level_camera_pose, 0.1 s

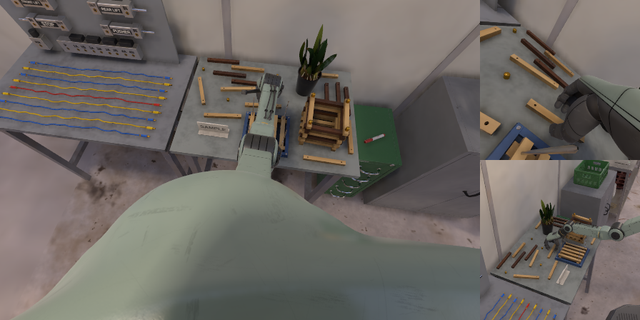R 101 835 725, 0 100 -1, 6 1 100, 36, tips 20 29 149, 31 84 150, 8 84 150, -14 48 80. Base. Camera 878, 0 90 44, 100 0 0
R525709431500600499506501600036t500500500i500500500m500500500r500500500 B500500500

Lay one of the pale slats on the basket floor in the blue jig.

R525711431500600499506501600036r501500500
